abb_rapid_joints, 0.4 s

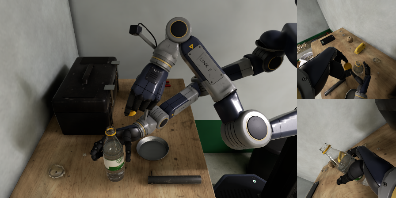R joints -14 72 -66 30 -132 0 -81, 728 233 112, 20 97 -10, 98 -20 0, 96, tips 15 -9 124, 21 103 125, 4 103 125, -12 104 121, -28 103 103. L joints 13 99 -49 56 25 -114 96, 662 213 283, 40 -11 -91, -28 -96 0, 15, tips 16 -26 124, 15 -66 126, 7 -45 63, -10 -43 56, -22 -42 51. Torso joints 478. Camera 617 720 663, -1 -82 -57, -100 1 0
T_ROB_R: MoveAbsJ [-14.1,71.7,-66.4,29.7,-131.7,-0.3,-81.1], vmax, fine, tool0;
T_ROB_R: g_MoveTo 96.0;
T_ROB_R: Set_thumb [15.2,-8.9,123.9];
T_ROB_R: Set_index [20.9,102.6,125.3];
T_ROB_R: Set_middle [4.0,103.2,125.4];
T_ROB_R: Set_ring [-12.3,103.8,121.3];
T_ROB_R: Set_little [-27.8,103.1,102.9];
T_ROB_L: MoveAbsJ [13.5,99.4,-49.4,56.4,24.6,-114.0,96.1], vmax, fine, tool0;
T_ROB_L: g_MoveTo 14.7;
T_ROB_L: Set_thumb [16.0,-25.8,124.0];
T_ROB_L: Set_index [15.2,-66.3,125.7];
T_ROB_L: Set_middle [6.8,-44.8,63.1];
T_ROB_L: Set_ring [-10.1,-42.7,56.0];
T_ROB_L: Set_little [-21.8,-41.6,51.1];
Set_torso [478.1];

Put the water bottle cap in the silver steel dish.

T_ROB_R: MoveAbsJ [-0.3,60.4,-53.2,55.5,-143.5,14.6,-85.9], vmax, fine, tool0;
T_ROB_R: Set_thumb [15.2,-9.9,123.9];
T_ROB_R: Set_index [20.8,102.7,125.4];
T_ROB_R: Set_middle [4.1,103.4,125.4];
T_ROB_R: Set_ring [-12.2,104.1,121.2];
T_ROB_R: Set_little [-27.8,103.0,103.0];
T_ROB_L: MoveAbsJ [19.1,93.2,-46.5,72.3,28.4,-115.0,92.0], vmax, fine, tool0;
T_ROB_L: g_MoveTo 0.5;
T_ROB_L: Set_thumb [16.9,-37.5,121.3];
T_ROB_L: Set_index [16.4,-55.9,122.5];
T_ROB_L: Set_middle [6.8,-44.8,62.3];
T_ROB_L: Set_ring [-10.3,-42.9,55.7];
T_ROB_L: Set_little [-21.3,-41.2,51.5];
